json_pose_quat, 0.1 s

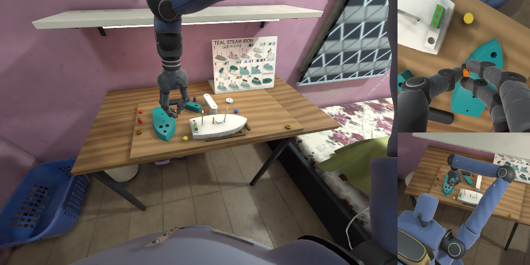R 578 121 117, -5 5 -100, -57 82 7, 0, tips 0 -11 176, 15 13 179, -15 5 176. Base. Head 3 48. Camera 134 1 479, 67 3 -75, 5 -100 0
{"arm": {"position": [0.578, 0.121, 0.117], "rotation": [0.018, 0.299, -0.954, -0.030], "gripper": 0.000, "thumb": [0.000, -0.011, 0.176], "index": [0.015, 0.013, 0.179], "middle": [-0.015, 0.005, 0.176]}, "base": [0.000, 0.000, 0.000], "head": [0.045, 0.837]}

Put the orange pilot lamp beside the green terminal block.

{"arm": {"position": [0.581, 0.063, 0.118], "rotation": [0.036, 0.175, -0.983, -0.035], "thumb": [0.000, -0.006, 0.174], "index": [0.015, 0.004, 0.175]}}
